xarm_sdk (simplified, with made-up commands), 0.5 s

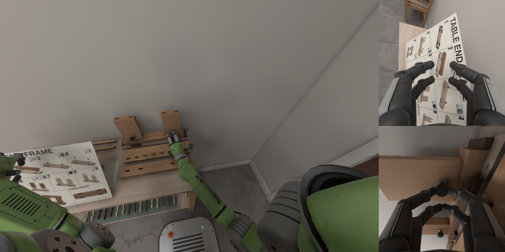R 582 19 940, 97 25 -2, -1 -5 -100, 19, tips 19 -17 146, 18 18 146, -18 6 142, -18 -5 142. L 375 551 1131, 45 54 -71, 88 -13 46, 29, tips 18 23 147, 18 -23 147, -18 -23 147, -18 22 146. Base. Camera 108 -12 1550, 65 -11 -75, -17 -98 0
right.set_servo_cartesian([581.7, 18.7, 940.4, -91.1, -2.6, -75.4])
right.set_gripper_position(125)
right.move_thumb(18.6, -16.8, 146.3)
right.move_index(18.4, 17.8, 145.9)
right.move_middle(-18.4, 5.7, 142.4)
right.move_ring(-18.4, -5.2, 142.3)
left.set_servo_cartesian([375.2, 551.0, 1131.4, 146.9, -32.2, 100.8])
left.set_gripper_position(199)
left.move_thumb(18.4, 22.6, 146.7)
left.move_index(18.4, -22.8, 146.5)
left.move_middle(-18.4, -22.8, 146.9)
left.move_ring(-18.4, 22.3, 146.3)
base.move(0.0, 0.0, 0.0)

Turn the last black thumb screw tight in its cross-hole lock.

right.set_servo_cartesian([581.4, 18.6, 936.3, -94.4, -11.2, -74.8])
right.set_gripper_position(157)
right.move_thumb(18.7, -19.8, 146.8)
right.move_index(18.4, 19.5, 146.2)
right.move_middle(-18.4, 8.6, 142.9)
right.move_ring(-18.4, -7.8, 142.9)
left.set_servo_cartesian([375.6, 551.1, 1131.2, 146.9, -32.3, 100.8])
left.set_gripper_position(200)
left.move_thumb(18.2, 23.1, 146.8)
left.move_index(18.4, -23.0, 147.1)
left.move_middle(-18.4, -22.2, 147.1)
left.move_ring(-18.4, 22.1, 146.2)
